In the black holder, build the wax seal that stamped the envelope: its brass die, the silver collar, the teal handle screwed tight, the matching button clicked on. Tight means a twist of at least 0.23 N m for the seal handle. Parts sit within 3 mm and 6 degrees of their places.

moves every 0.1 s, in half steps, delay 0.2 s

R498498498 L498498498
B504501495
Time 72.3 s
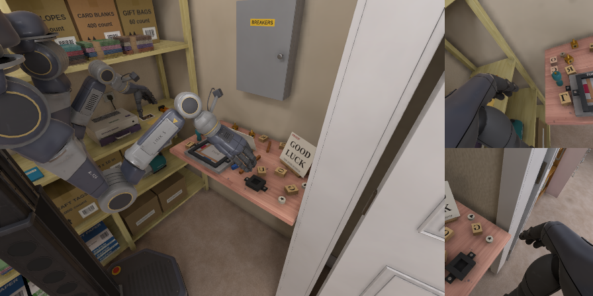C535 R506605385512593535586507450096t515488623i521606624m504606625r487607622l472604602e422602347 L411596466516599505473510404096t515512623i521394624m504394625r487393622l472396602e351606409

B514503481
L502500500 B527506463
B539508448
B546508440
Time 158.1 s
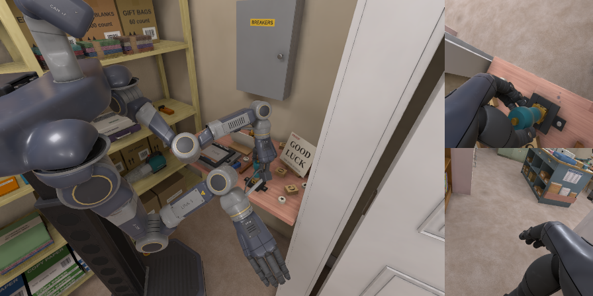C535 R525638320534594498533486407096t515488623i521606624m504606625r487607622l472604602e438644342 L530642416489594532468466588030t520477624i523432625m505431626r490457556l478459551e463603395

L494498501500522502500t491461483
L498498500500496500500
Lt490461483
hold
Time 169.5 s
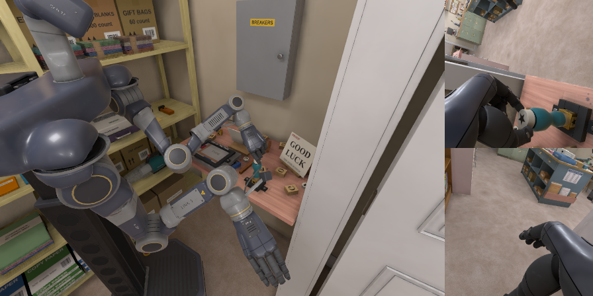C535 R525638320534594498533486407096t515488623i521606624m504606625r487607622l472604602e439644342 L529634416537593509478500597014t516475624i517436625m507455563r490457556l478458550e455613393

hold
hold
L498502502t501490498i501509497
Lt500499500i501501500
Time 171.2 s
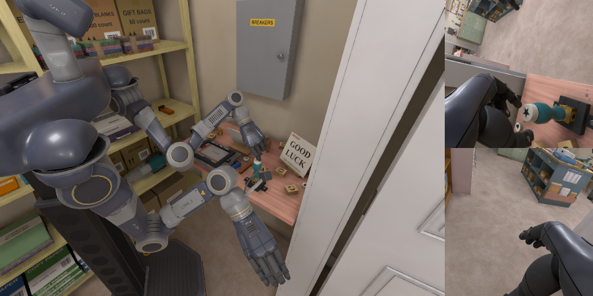C535 R525638320534594498533486407096t515488623i521606624m504606625r487607622l472604602e439644342 L528631421537592509478500597023t515479624i515426626m506456574r490460565l478460557e457612395

L497500505
Ll500501501
hold
L498500500
L498506500
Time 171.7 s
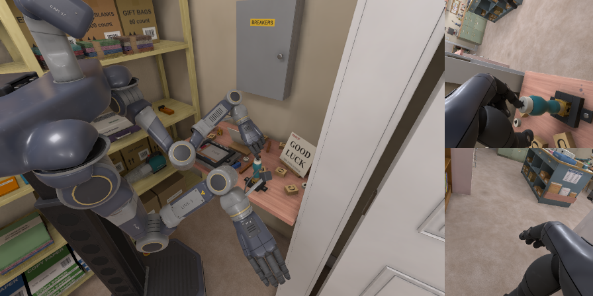C535 R525638320534594498533486407096t515488623i521606624m504606625r487607622l472604602e439645342 L527631423537592509478500597023t515479624i515426626m506456574r490460566l478461560e458611395

L498510500
L496516501
L498520500
L498524502i501500500
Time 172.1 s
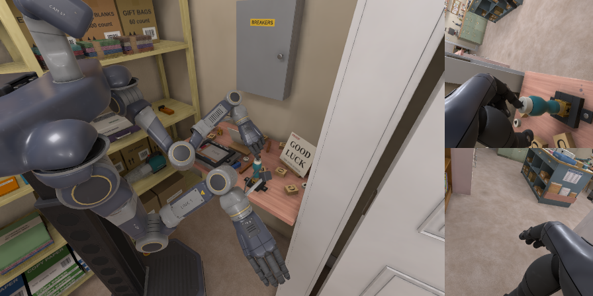C535 R525638320534594498533486407096t515488623i521606624m504606625r487607622l472604602e439644342 L527632422538592508478501598022t515479624i514427625m507456574r490460566l478461560e458612395

L498528502
L498532502i502499500
L499536504i502499501
L499536504
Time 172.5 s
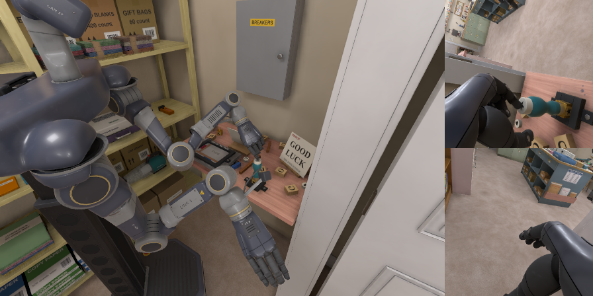C535 R525638320534594498533486407096t515488623i521606624m504606625r487607622l472604602e439644342 L527632422540592507478502597022t515479624i514428624m507456574r490460566l478461560e457613396

L497538505i502498502
hold
Li502497503
hold
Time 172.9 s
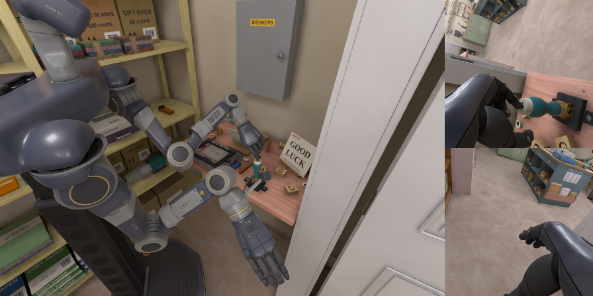C535 R524638320534594498533486407096t515488623i521606624m504606625r487607622l472604602e439644342 L527632422541591506478504597022t515479624i514429624m507456574r490460566l478461560e457613396

Li503497503
L499532504i503496502
L499512504
L496488503
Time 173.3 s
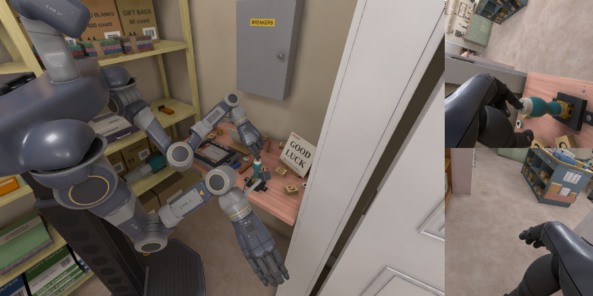C535 R524638320534594498533486407096t515488623i521606624m504606625r487607622l472604602e439644342 L527632422540591506478504597022t515479624i514428626m507456574r490460566l478461560e457613396

L482456504503500505500i503498501
L469430506498500502500i501500500e522446479
L458440505494500501500i498502499e526390446
L455464501495502503500e519376443
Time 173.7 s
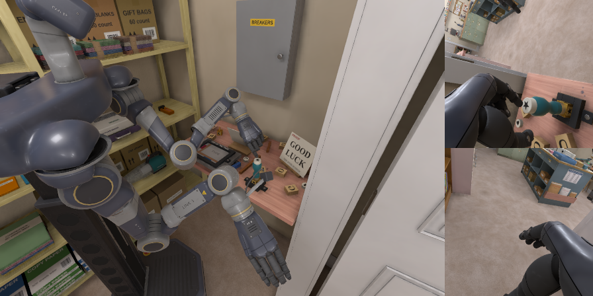C535 R525638320534594498533486407096t515488623i521606624m504606625r487607622l472604602e439645343 L523622424537593506477503597024t515479624i517425627m506456574r490460566l478461560e460607394

L457478499495504503500e510390459
L460478502493502504500e507398472
L458476505493502504500e505404483
L458478505493502504500e505414495
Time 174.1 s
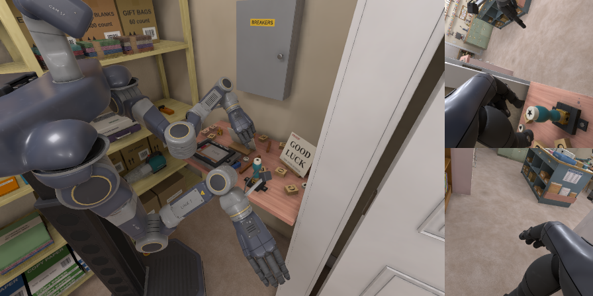C535 R525638320534594498533486407096t515488623i521606624m504606625r487607622l472604602e439644342 L514617424535594500479508597023t515479624i515427626m506456574r490460566l478461560e463583384

L472486504e504450499
Le500486500
hold
L500500500
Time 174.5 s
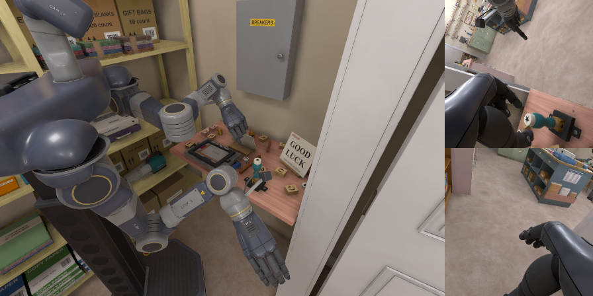C535 R525638320534594498533486407096t515488623i521606624m504606625r487607622l472604602e439644342 L509615424534594497479510597023t515479624i515427626m506456574r490460566l478461560e463571383

hold
hold
hold
hold
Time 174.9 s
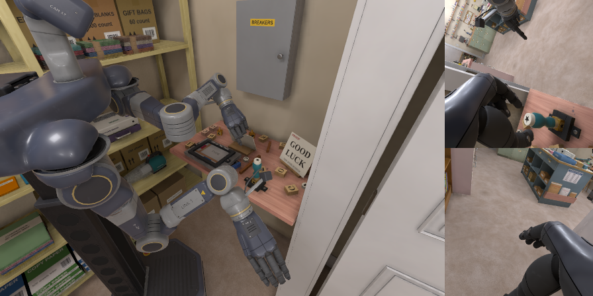C535 R525638320534594498533486407096t515488623i521606624m504606625r487607622l472604602e439644342 L509615424534594497479510597023t515479624i515427626m506456574r490460566l478461560e463571383

hold
hold
hold
hold
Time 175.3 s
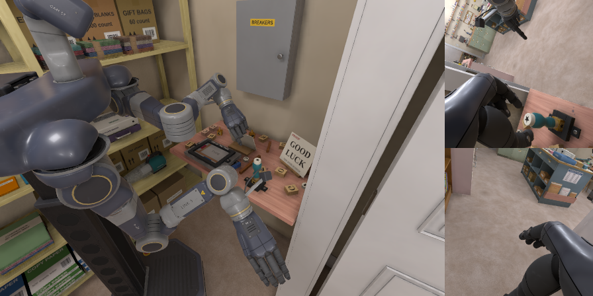C535 R525638320534594498533486407096t515488623i521606624m504606625r487607622l472604602e439644342 L510615424534594497479510597023t515479624i515427626m506456574r490460566l478461560e463571383

hold
hold
hold
hold
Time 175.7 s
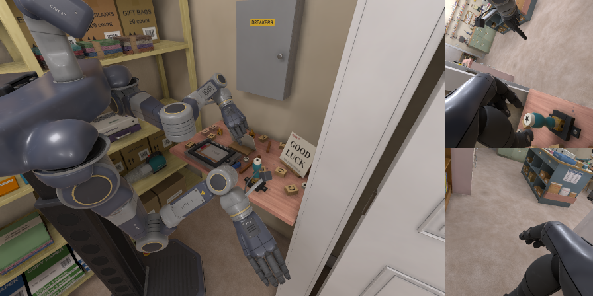C535 R525638320534594498533486407096t515488623i521606624m504606625r487607622l472604602e439644342 L510615424534594497479510597023t515479624i515427626m506456574r490460566l478461560e463571383

done
